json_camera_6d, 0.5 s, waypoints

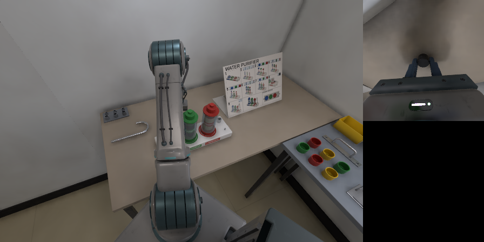R -23 -39 1016, 0 49 87, -100 3 -2, 31. Base. Head -52 49. Camera 1609, 0 -66 -75
{"arm": {"position": [-0.023, -0.039, 1.016], "rotation": [0.041, 0.869, -0.492, -0.999, 0.034, -0.025], "gripper": 0.031}, "base": [0.000, 0.000, 0.000], "head": [-0.910, 0.855]}

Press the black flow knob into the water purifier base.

{"arm": {"position": [-0.022, -0.049, 1.005], "rotation": [0.041, 0.869, -0.493, -0.999, 0.034, -0.025], "gripper": 0.000}, "base": [0.000, 0.000, 0.000], "head": [-0.908, 0.855]}
